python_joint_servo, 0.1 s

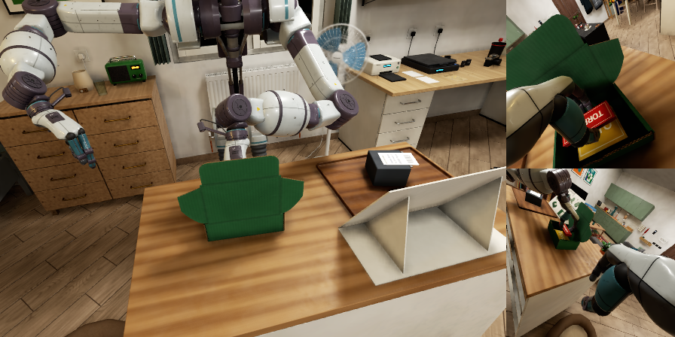R joints 31 98 -41 108 132 -36 -57, 520 -504 197, 10 13 -99, 71 69 16, 24, tips 21 27 153, 22 89 154, 8 55 93. L joints 56 20 -62 105 19 -93 64, 653 -65 95, 0 0 -100, -100 -1 0, 40, tips 21 -27 153, 30 -87 155, 6 -88 155. Torso joints 564. Base. Camera 1293 -69 640, -81 7 -57, 13 99 -5
right.servo_j([0.541, 1.704, -0.722, 1.881, 2.305, -0.633, -0.987])
right.gripper.move(0.024)
right.move_thumb(0.021, 0.027, 0.153)
right.move_index(0.022, 0.089, 0.154)
right.move_middle(0.008, 0.055, 0.093)
left.servo_j([0.982, 0.349, -1.086, 1.839, 0.336, -1.626, 1.114])
left.gripper.move(0.040)
left.move_thumb(0.021, -0.027, 0.153)
left.move_index(0.030, -0.087, 0.155)
left.move_middle(0.006, -0.088, 0.155)
torso.move(0.564)
base.move(0.000, 0.000, 0.000)

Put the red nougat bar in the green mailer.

right.servo_j([0.542, 1.705, -0.724, 1.881, 2.309, -0.632, -0.991])
right.move_middle(0.008, 0.054, 0.094)
left.servo_j([0.955, 0.355, -1.113, 1.804, 0.304, -1.560, 1.128])
left.gripper.move(0.025)
left.move_thumb(0.022, -0.042, 0.150)
left.move_index(0.030, -0.077, 0.152)
left.move_middle(0.006, -0.082, 0.153)
